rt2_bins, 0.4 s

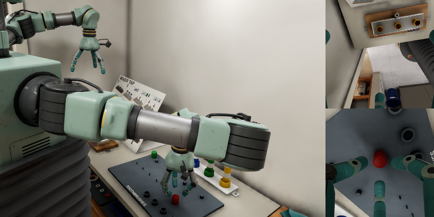R 351 -350 64, 1 1 -100, -14 99 0, 40, tips 0 -28 147, 24 14 146, -25 14 147. L 576 271 338, 0 0 -100, 0 -100 0, 142, tips 0 82 147, 71 -41 147, -71 -41 147. Base. Camera -285 -644 593, 81 47 -34, 52 -85 7

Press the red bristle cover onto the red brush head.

0 128 128 122 128 128 128 185 128 130 128 126 126 128 130 127 128 128 128 128 128 128 128 0 128 128 128 128 128 128 128 128 128 128 128 128
